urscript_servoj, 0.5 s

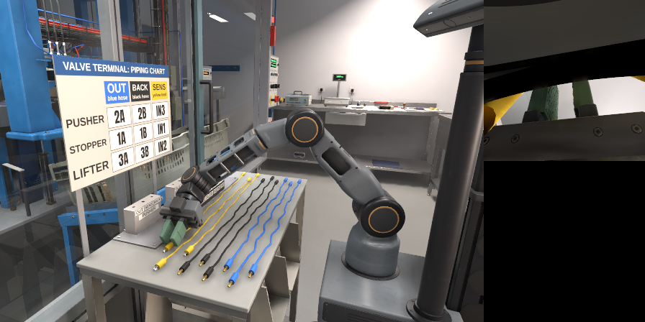R joints -14 37 89 69 65 62, 543 287 26, -6 86 -51, -100 -7 1, 19. Torso joints 297. Base. Camera 139 861 408, 34 -90 -26, -93 -36 1
servoj([-0.2493, 0.6433, 1.5537, 1.1998, 1.1324, 1.0864])
rq_move(203)
set_torso([0.297])
set_base([0.000, 0.000, 0.0000])

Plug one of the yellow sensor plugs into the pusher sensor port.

servoj([-0.2519, 0.6517, 1.5580, 1.2085, 1.1259, 1.0734])
rq_move(255)
